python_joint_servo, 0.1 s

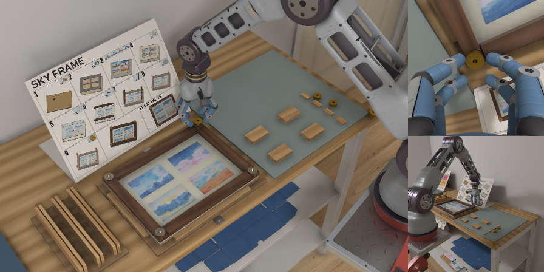R joints -8 44 92 0 43 -50, 893 83 861, 0 0 -100, 53 85 0, 28, tips 18 -22 147, 18 22 147, -18 21 146, -18 -21 146. Torso joints 403. Base. Camera 155 914 1919, 45 -53 -72, -76 -65 0
arm.servo_j([-0.137, 0.776, 1.609, -0.003, 0.753, -0.876])
arm.gripper.move(0.028)
arm.move_thumb(0.018, -0.022, 0.147)
arm.move_index(0.018, 0.022, 0.147)
arm.move_middle(-0.018, 0.021, 0.146)
arm.move_ring(-0.018, -0.021, 0.146)
torso.move(0.403)
base.move(0.000, 0.000, 0.000)

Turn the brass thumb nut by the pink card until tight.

arm.servo_j([-0.148, 0.782, 1.594, -0.005, 0.764, -1.370])
arm.move_middle(-0.018, 0.022, 0.146)
